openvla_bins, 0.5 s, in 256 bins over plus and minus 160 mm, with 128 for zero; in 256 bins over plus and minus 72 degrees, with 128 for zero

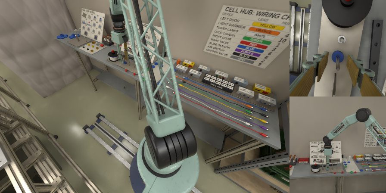R -189 -345 1000, 0 63 78, 58 -63 52, 52. Base. Camera 612, 0 -63 -77

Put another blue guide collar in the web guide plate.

152 93 81 128 128 128 76 128 128 128
